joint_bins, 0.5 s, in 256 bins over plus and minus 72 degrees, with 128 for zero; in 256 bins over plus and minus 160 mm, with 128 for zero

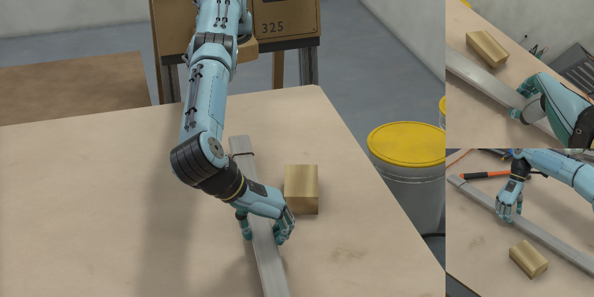R joints 12 81 -8 17 43 96 -103, 983 -130 46, -8 1 -100, 0 100 1, 36, tips 17 20 124, 20 71 125, 3 71 125, -12 70 121, -28 67 109. Torso joints 572. Camera 2052 -356 906, -84 13 -52, 18 98 -6

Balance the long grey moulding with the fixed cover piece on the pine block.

121 94 129 184 126 110 115 57 127 128 128 128 128 128 128 128 128 128 128 128 128 128 128 128
